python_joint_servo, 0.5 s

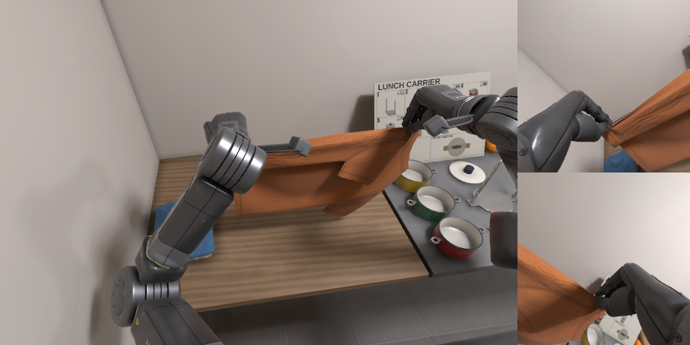R joints 66 34 -31 125 31 -104 44, 502 -179 377, 45 1 -89, 89 2 45, 0, tips 15 39 125, 22 50 126, 3 48 125, -12 47 122, -27 49 110. L joints 63 33 -25 127 30 -107 40, 495 201 376, 45 0 -90, -90 0 -45, 0, tips 14 -45 124, 22 -49 125, 7 -53 127, -12 -46 122, -28 -49 109. Torso joints 303. Base. Camera 18 216 764, 72 -8 -69, -16 -99 -4
right.servo_j([1.160, 0.586, -0.533, 2.189, 0.538, -1.823, 0.760])
right.gripper.move(0.000)
right.move_thumb(0.015, 0.039, 0.125)
right.move_index(0.022, 0.050, 0.126)
right.move_middle(0.003, 0.048, 0.125)
right.move_ring(-0.012, 0.047, 0.122)
right.move_little(-0.027, 0.049, 0.110)
left.servo_j([1.103, 0.580, -0.435, 2.216, 0.524, -1.867, 0.694])
left.gripper.move(0.000)
left.move_thumb(0.014, -0.045, 0.124)
left.move_index(0.022, -0.049, 0.125)
left.move_middle(0.007, -0.053, 0.127)
left.move_ring(-0.012, -0.046, 0.122)
left.move_little(-0.028, -0.049, 0.109)
torso.move(0.303)
base.move(0.000, 0.000, 0.000)

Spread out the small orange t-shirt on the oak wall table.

right.servo_j([1.098, 0.649, -0.465, 2.181, 0.609, -1.699, 0.682])
right.move_thumb(0.022, 0.084, 0.098)
right.move_index(0.018, 0.024, 0.112)
right.move_middle(0.006, 0.035, 0.118)
left.servo_j([1.134, 0.597, -0.510, 2.315, 0.515, -1.923, 0.812])
left.move_thumb(0.022, -0.085, 0.097)
left.move_index(0.017, -0.024, 0.111)
left.move_middle(0.005, -0.038, 0.119)
